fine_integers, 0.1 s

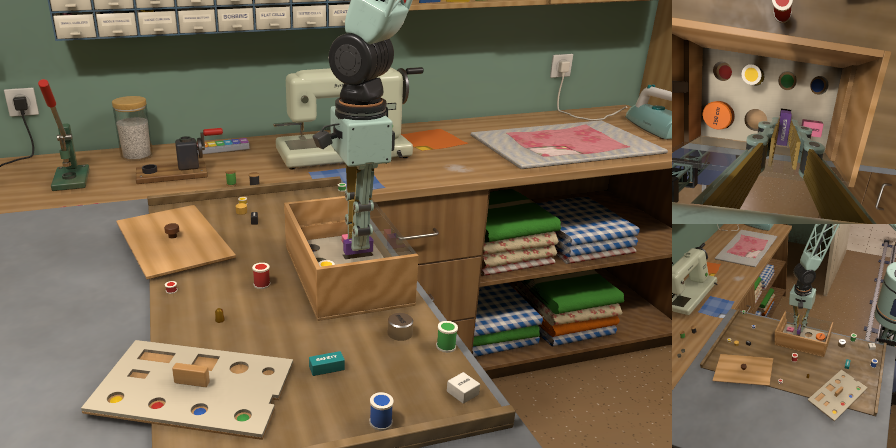R 505 -532 71, 0 0 -100, 0 -100 0, 17. Camera 826 510 622, -23 -87 -44, -97 26 0
50459,-53243,7122,31395,69,58,1691

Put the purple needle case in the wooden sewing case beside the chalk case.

50460,-53245,6822,31404,-68,-79,1241
